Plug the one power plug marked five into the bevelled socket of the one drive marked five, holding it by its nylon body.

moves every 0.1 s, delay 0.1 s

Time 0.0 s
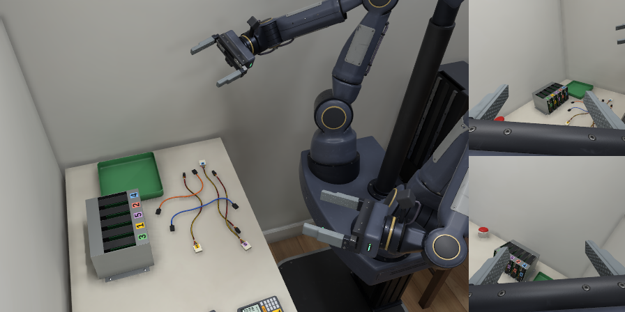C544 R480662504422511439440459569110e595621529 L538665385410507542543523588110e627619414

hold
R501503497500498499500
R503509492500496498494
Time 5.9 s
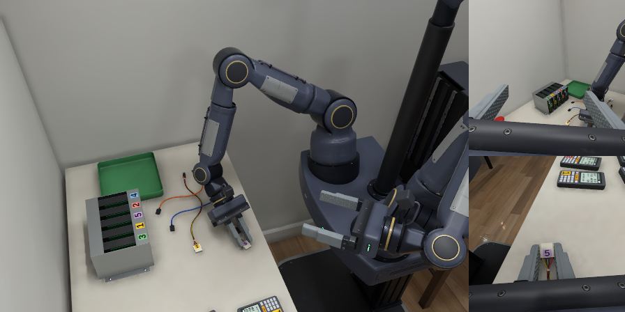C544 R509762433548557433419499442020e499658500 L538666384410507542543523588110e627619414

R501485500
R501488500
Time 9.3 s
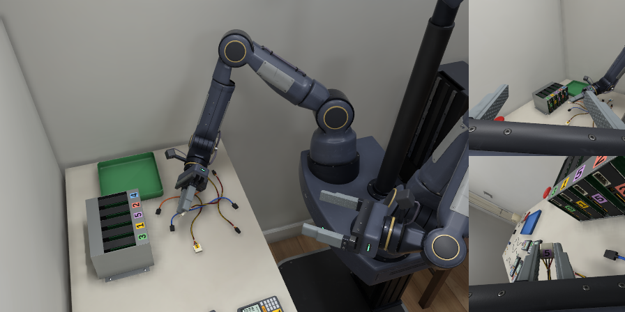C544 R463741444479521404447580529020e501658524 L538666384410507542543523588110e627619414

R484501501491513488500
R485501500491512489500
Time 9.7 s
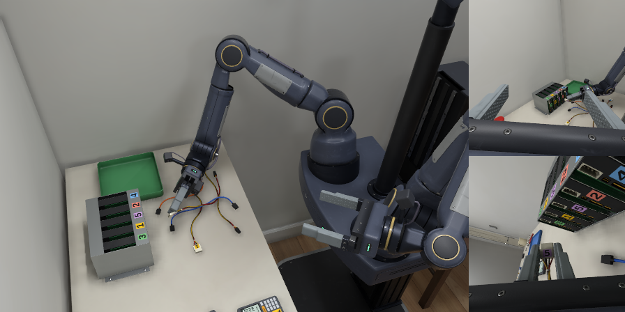C544 R456741444465514407467591526020e499663525 L538666384410507542543523588110e627619414

R487501499489512489500
R488501498489512490500
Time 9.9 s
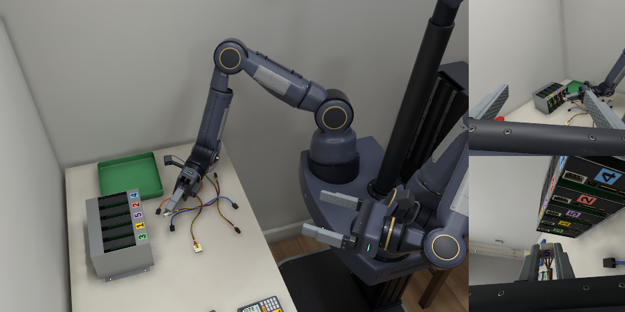C544 R453742444458510410477595522020e498666526 L538666384410507542543523588110e627619414

R490501497488512490500
R491501497488511491500
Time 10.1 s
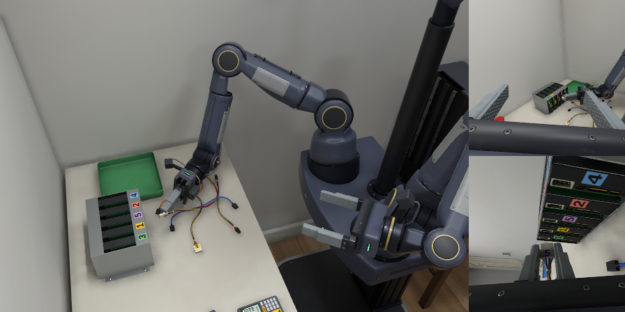C544 R450742444451507413486598515020e496669527 L538666384410507542543523588110e627619414

R492501498490509492500
R493500498493507495500
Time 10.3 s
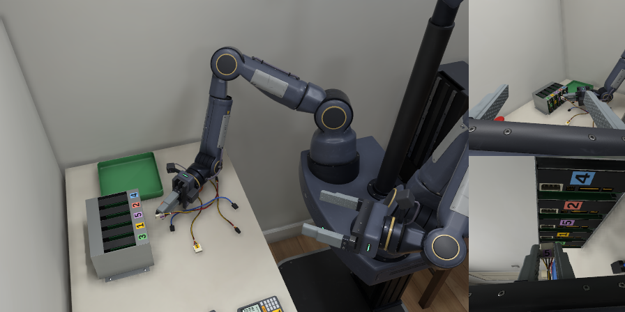C544 R448743443444503417495600507020e495673527 L538666384410507542543523588110e627619414

R494500498496504497500
R493500498
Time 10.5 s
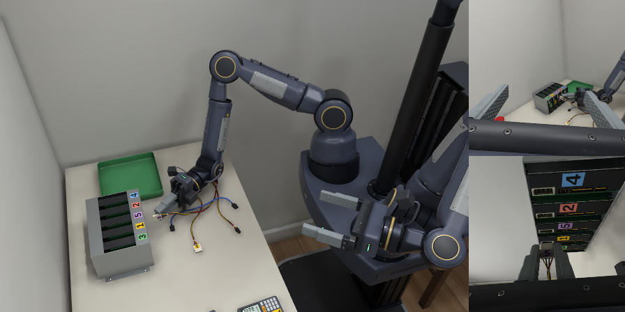C544 R446743443440501420499600502020e494675527 L538666384410507542543523588110e627619414

hold
R499499499
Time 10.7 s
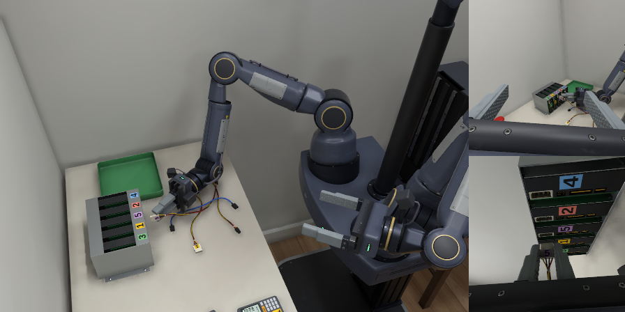C544 R444743442439501421501600500020e494676526 L538666384410507542543523588110e627619414

hold
hold
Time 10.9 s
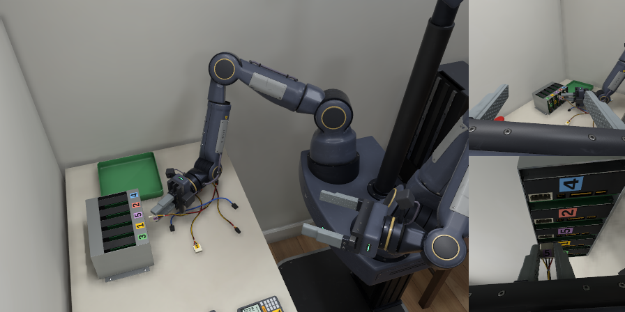C544 R444743442439501421501600500020e494676526 L538666384410507542543523588110e627619414

hold
hold
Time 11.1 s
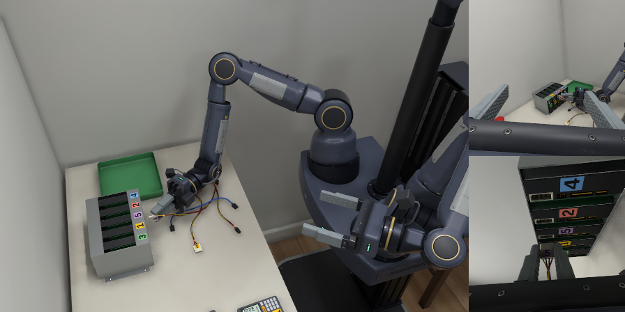C544 R444743442439501421500600500020e494676526 L538666384410507542543523588110e627619414

hold
hold
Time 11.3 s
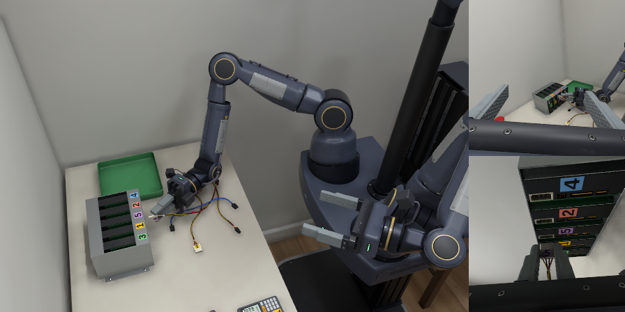C544 R444743442439501421500600501020e494676526 L538666384410507542543523588110e627619414

hold
R498500501
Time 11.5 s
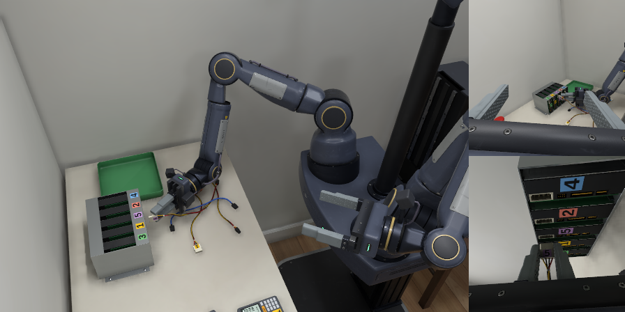C544 R444743442439501421500600501020e494676526 L538666384410507542543523588110e627619414

R496500501
R495499500
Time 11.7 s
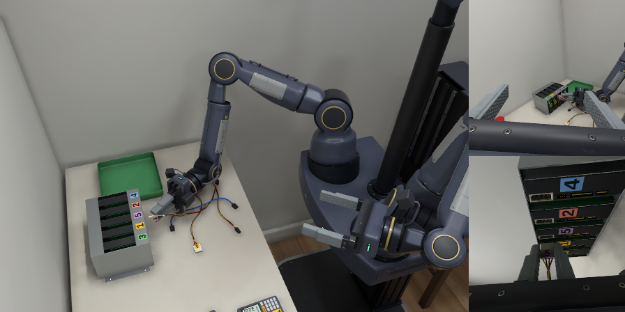C544 R443743442439501421500600501020e494676526 L538666384410507542543523588110e627619414

R496499499499500500500
R497499499
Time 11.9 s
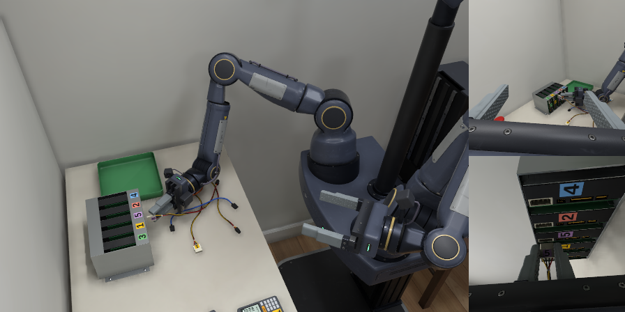C544 R442743442439501421500600501020e494676526 L538666384410507542543523588110e627619414

R497499499
R497498499
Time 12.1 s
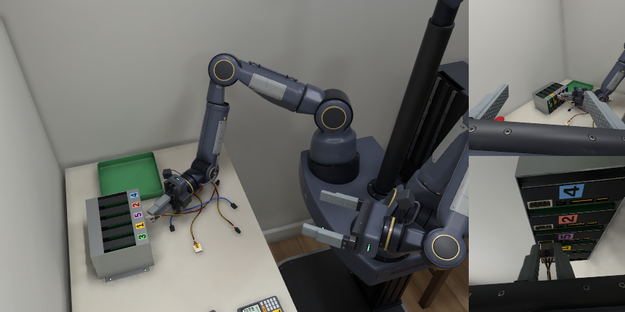C544 R441743442439500421501600500020e494677526 L538666384410507542543523588110e627619414

R497498499
R496499499500501500500
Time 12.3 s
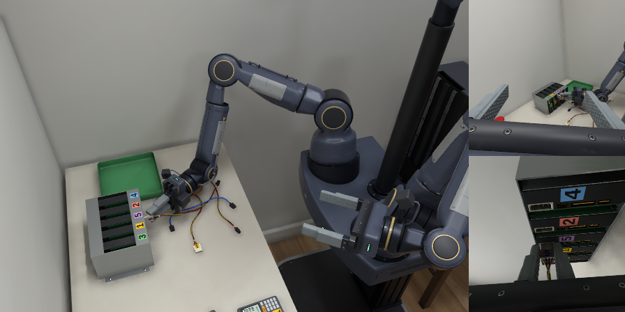C544 R440743442439500421500600500020e494677526 L538666384410507542543523588110e627619414

R494498499
R494498499
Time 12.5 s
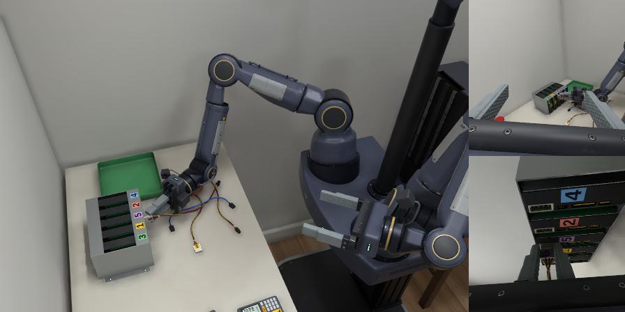C544 R440743441439500421501600500020e494677526 L538666385410507542543523588110e627619414

R494497499
R494497499
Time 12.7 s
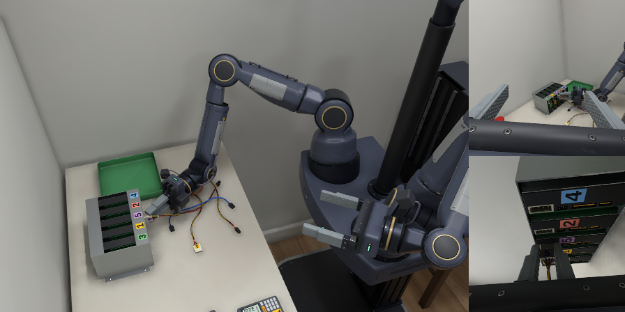C544 R440743441439500421501600500020e494677526 L538666385410507542543523588110e627619414

hold
hold
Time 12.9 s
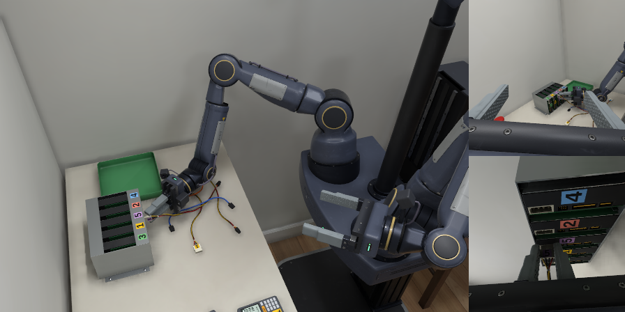C544 R440743441439501420501600500020e494677526 L538666385410507542543523588110e627619414

hold
hold
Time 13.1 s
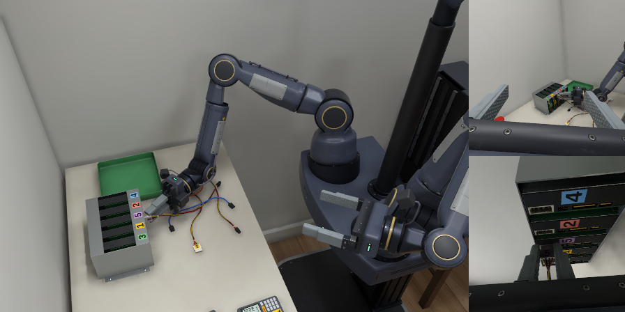C544 R440743441439501420501600500020e494677526 L538666385410507542543523588110e627619414

R498498500500501501500
R500499500500500501510
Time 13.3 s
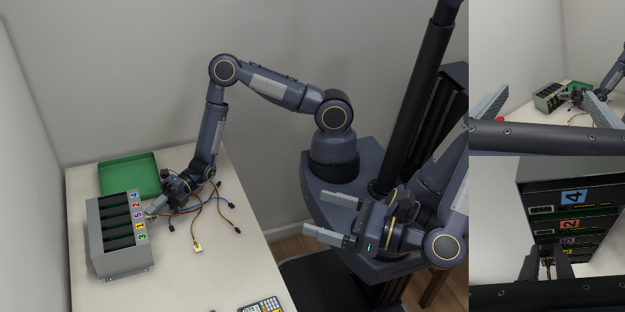C544 R440743441439501420501600500020e494677526 L538665384410507542543523588110e627619414

R501499500500500501506
hold
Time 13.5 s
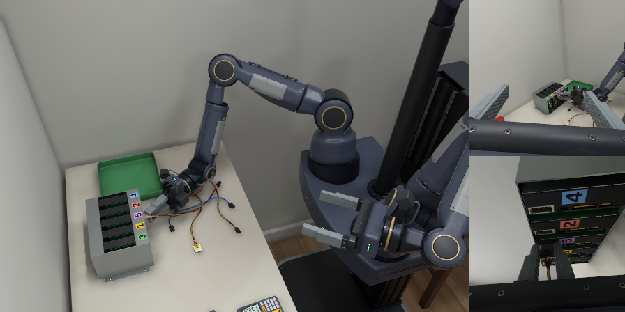C544 R440743441440501420501600500020e494677526 L538666384410507542543523588110e627619414

hold
hold
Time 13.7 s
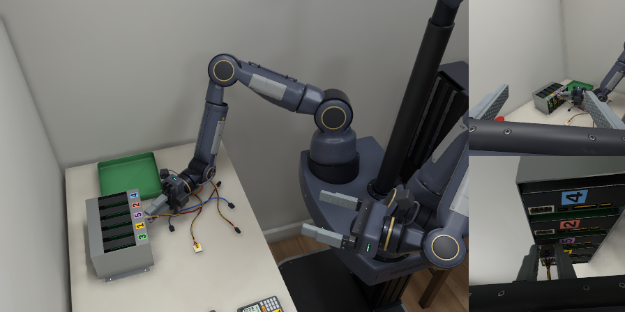C544 R440743441440500420500600500030e493677526 L538666384410507542543523588110e627619414

R505499497
R508499493
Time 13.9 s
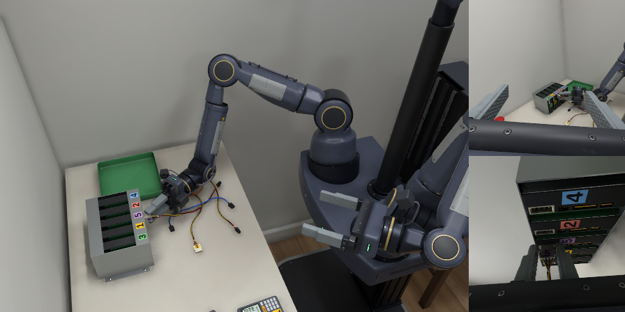C544 R440743441440500420500600500026e493677526 L538666384410507542543523588110e627619414

R507499493
R505499495
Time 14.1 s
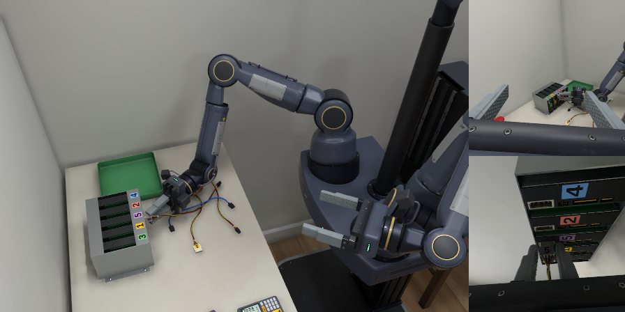C544 R441743440439500420500600500026e493677525 L538666384410507542543523588110e627619414

R503499498
R502499499
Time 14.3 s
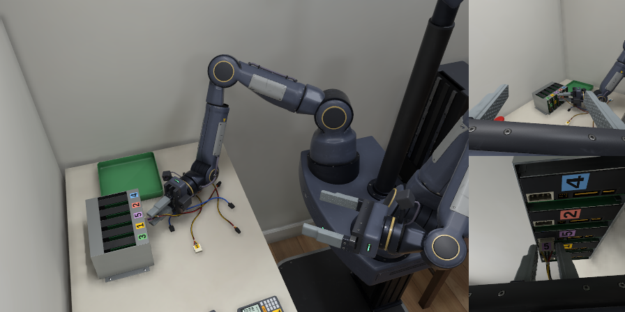C544 R442743439439500420500600500026e493677525 L538666384410507542543523588110e627619414

hold
R501499500500500500487
hold
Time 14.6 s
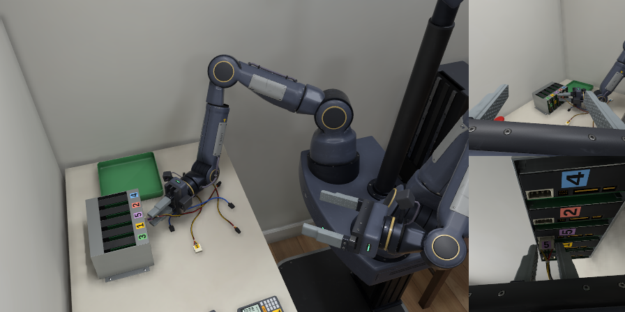C544 R442743439439500420500600500026e493677524 L538666384410507542543523588110e627619414

hold
hold
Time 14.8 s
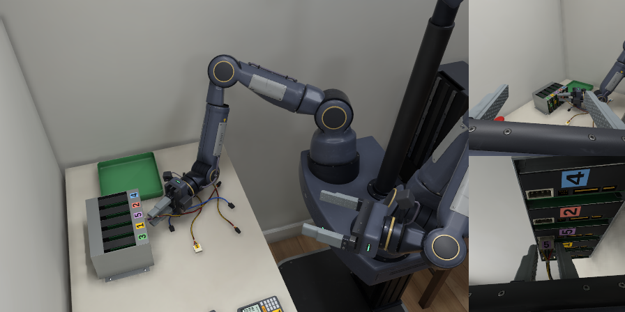C544 R442743439439500420500600500022e493677524 L538666384410507542543523588110e627619414

hold
hold
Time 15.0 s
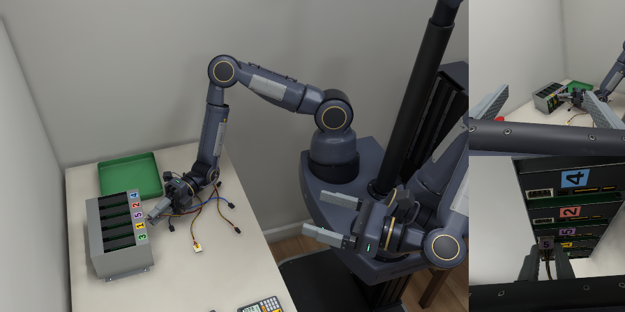C544 R442743439439500420500600500020e493677524 L538666384410507542543523588110e627619414

R500499500
R498498499499500501490
R495498499499501501500e499500495
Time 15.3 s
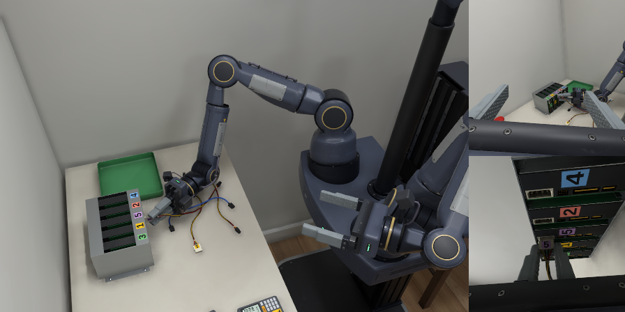C544 R442743439439500420500600500020e493677524 L538666384410507542543523588110e627619414

R492497498
R489496498500502500500
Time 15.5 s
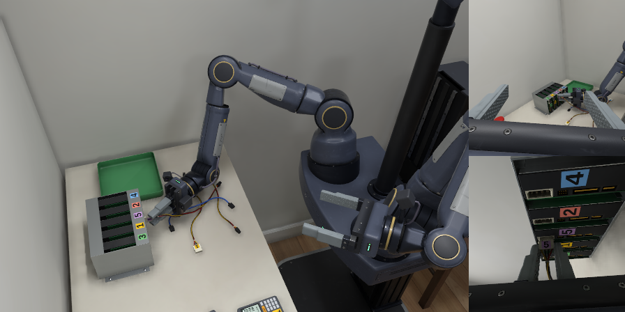C544 R442743439439500420500600500020e493677524 L538666385410507542543523588110e627619414

R487496497
R484495497
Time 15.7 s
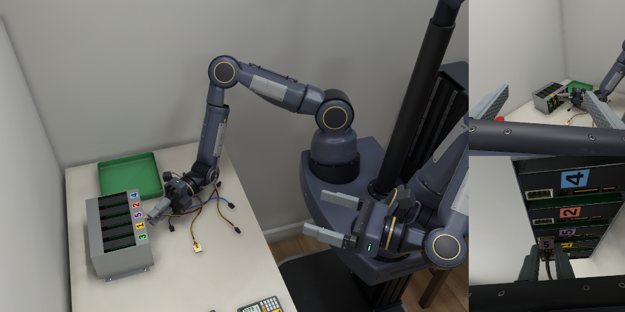C544 R442743438439500420501600500020e493677523 L538665385410507542543523588110e627619414

R482495497
R481495496
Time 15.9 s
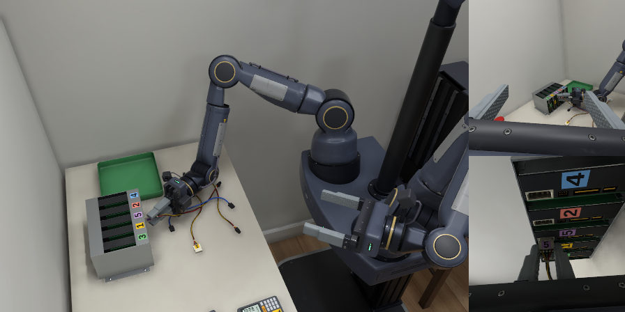C544 R442743438440501420501600500020e493677523 L538665385410507542543523588110e627619414

R483495497
L499500500
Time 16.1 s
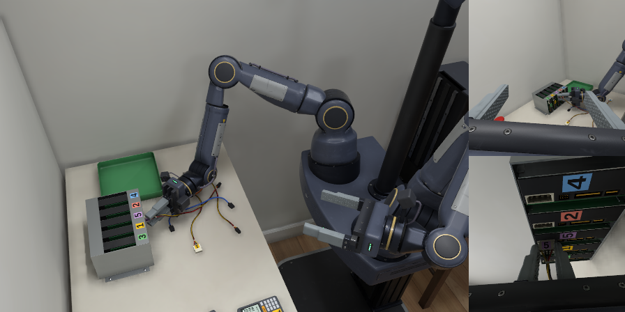C544 R441743438440501420501600500020e493677523 L538665385410507542543523588110e627619414

R488495498
R492497499
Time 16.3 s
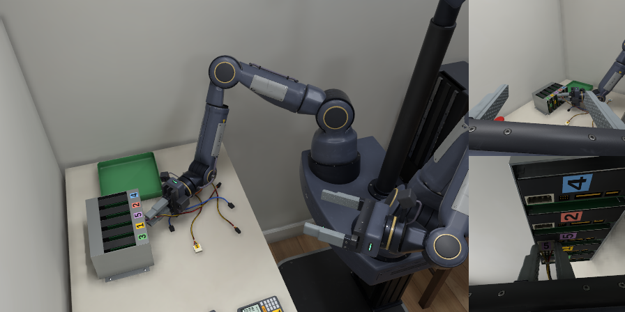C544 R440743438440501420501600500020e493677523 L538665385410507542543523588110e627619414

R496498500499501502500
R500499500
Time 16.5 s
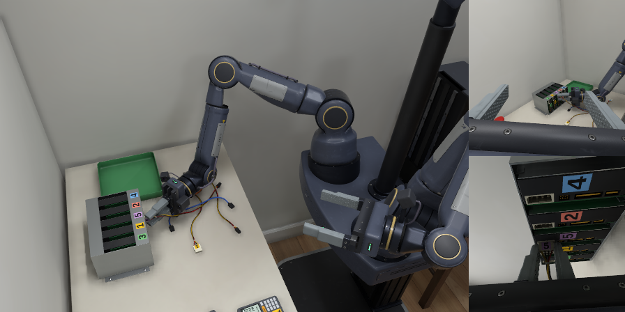C544 R440743438439501420501600500020e493677523 L538665385410507542543523588110e627619414

R502499500
R503500500500500501500
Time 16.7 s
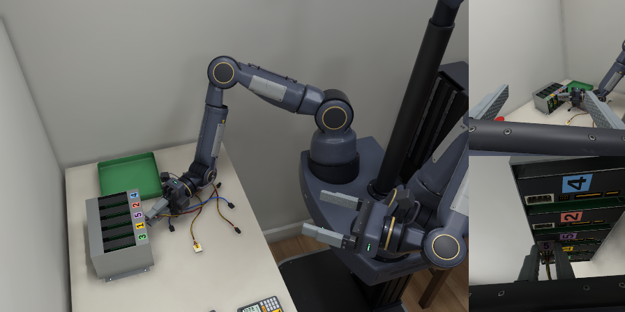C544 R440743438440500420500600500020e493677523 L538665384410507542543523588110e627619414

L502499500
R504500501
hold
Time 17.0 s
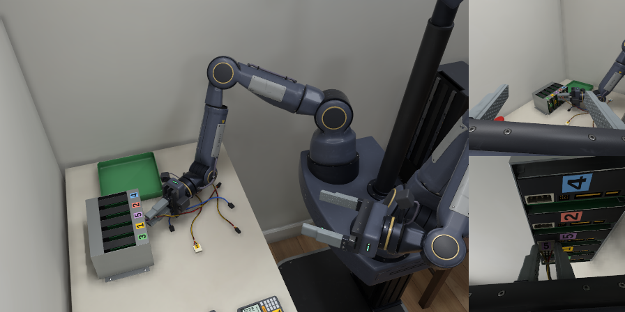C544 R440743438439500421500600500020e493677523 L538665384410507542543523588110e627619415

hold
R504500501500500500510
hold
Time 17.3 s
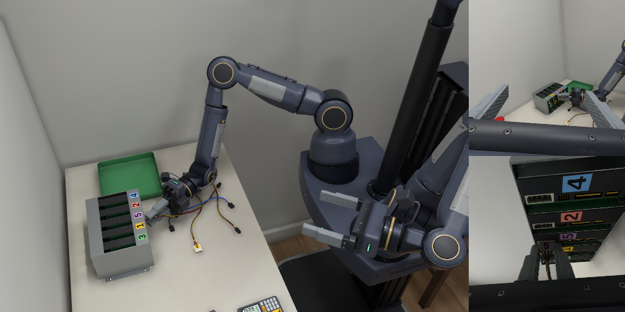C544 R440743438439500421500600500020e493677523 L538665384410507542543523588110e627619415

hold
hold
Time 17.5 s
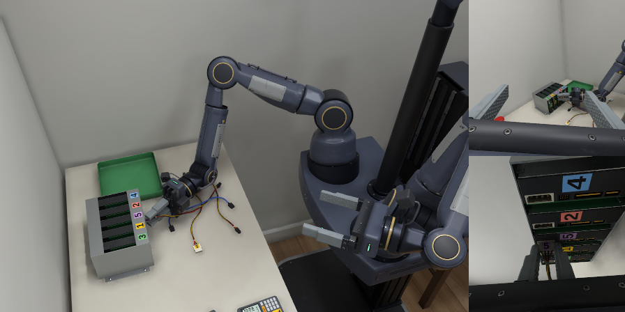C544 R440743438439500421500600500020e493677523 L538665384410507542543523588110e627619415

hold
hold
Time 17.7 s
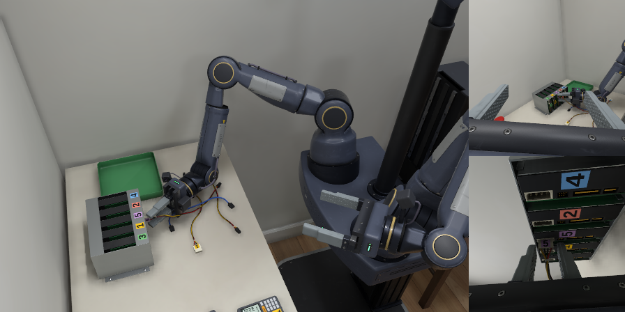C544 R441743438439500421500600500030e493677523 L538665384410507542543523588110e627619415

R502499503500500500512
R505499507
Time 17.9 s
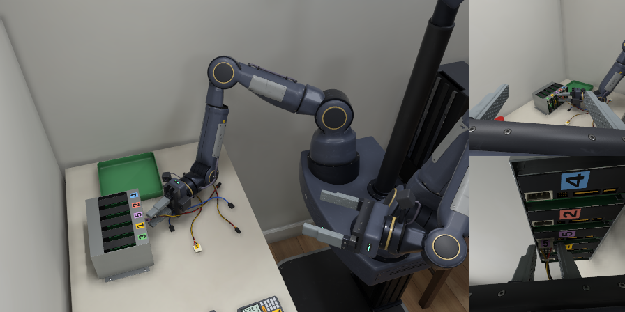C544 R441743438439500421500600500037e493677523 L538665384410507542543523588110e627619415

R510498514
R514497519
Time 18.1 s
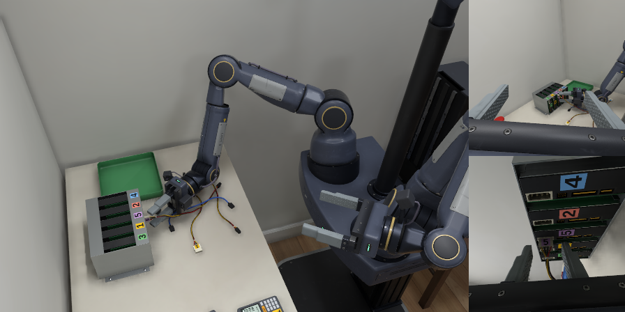C544 R443743440439500421500600500042e493677524 L538665384410507542543523588110e627619414

R517495522
R518494523
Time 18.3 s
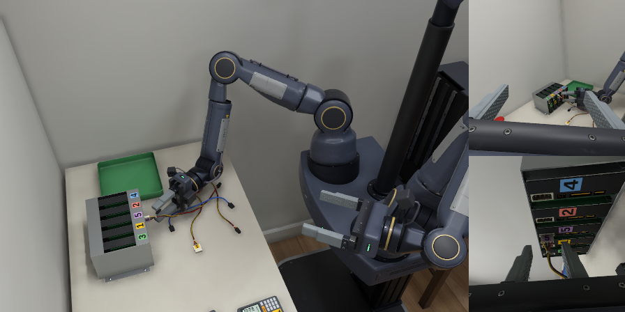C544 R446743445439500421500600500042e494675527 L538665384410507542543523588110e627619414

R516494520
R513494514
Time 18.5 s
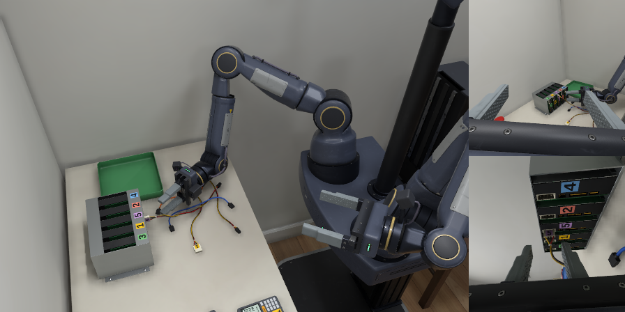C544 R449742450439500421500600500042e496673531 L538665384410507542543523588110e627619414

R508496508
R504497503
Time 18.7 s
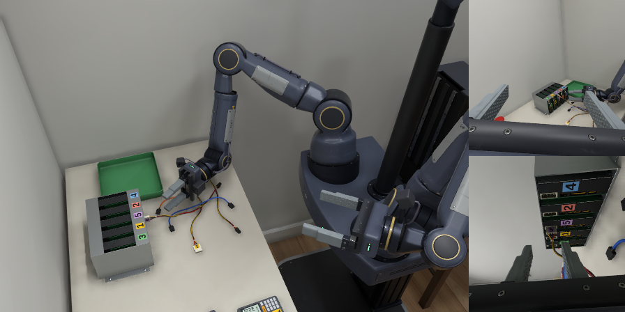C544 R452741452439500421500600500042e498671533 L538665384410507542543523588110e627619414

hold
R501499500
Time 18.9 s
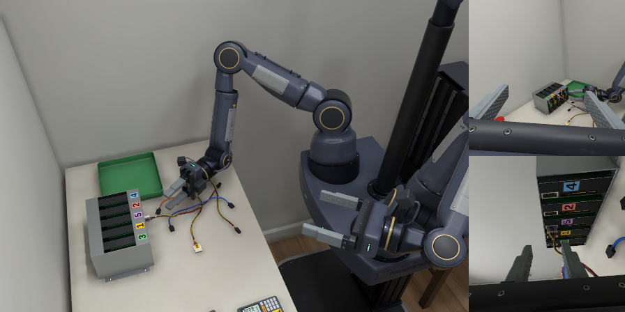C544 R452740452439500421500600500042e498671534 L538665384410507542543523588110e627619414

hold
hold
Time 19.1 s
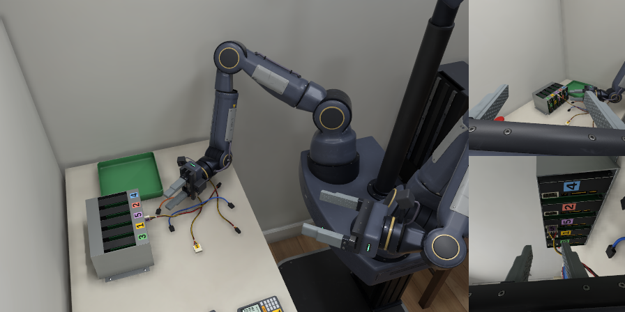C544 R452740452439500421500600500042e498671534 L538665384410507542543523588110e627619414

hold
hold
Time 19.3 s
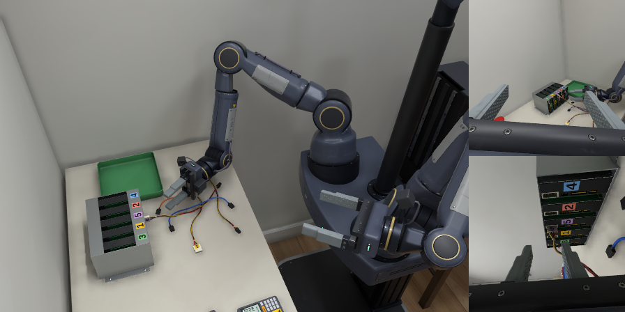C544 R452740452439500421500600500042e498671534 L538665384410507542543523588110e627619414

hold
hold
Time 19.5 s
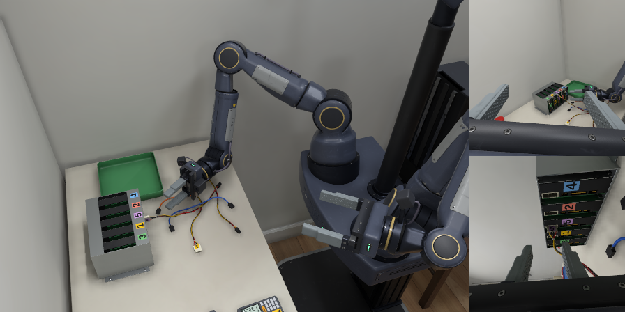C544 R452740452439500421500600500042e498671534 L538665384410507542543523588110e627619414

done
